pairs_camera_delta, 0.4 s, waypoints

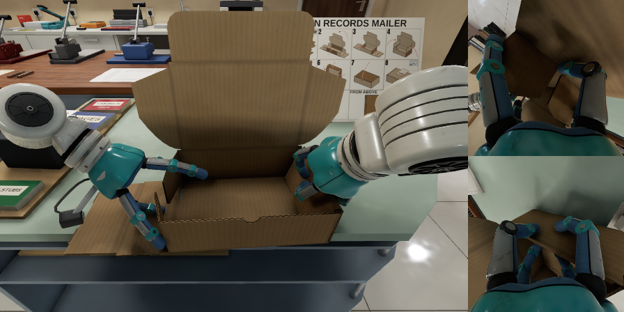R 130 41 382, -14 31 94, -72 62 -31, 22, tips 0 -22 120, 27 0 120, 0 13 115, -11 0 116. L -105 74 372, 70 57 43, -71 58 39, 96, tips 0 32 120, 80 0 120, 0 -78 121, -90 0 113. Base. Head 1 35. Camera 1049, 0 -82 -58

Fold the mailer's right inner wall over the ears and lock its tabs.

R: position x=+7 y=+10 z=+9 rotation rx=-0.5 ry=-3.6 rz=+3.5 grip=-16 thumb thumb_x=+0 thumb_y=+19 thumb_z=-11 index index_x=-33 index_y=+0 index_z=-18 middle middle_x=+0 middle_y=-18 middle_z=-10 ring ring_x=+17 ring_y=+0 ring_z=-12 | L: position x=+1 y=+2 z=+2 rotation rx=-0.4 ry=+0.3 rz=+0.3 grip=+5 thumb thumb_x=+0 thumb_y=+5 thumb_z=+1 index index_x=-4 index_y=+0 index_z=+2 middle middle_x=+0 middle_y=+1 middle_z=+0 ring ring_x=+6 ring_y=+0 ring_z=+4
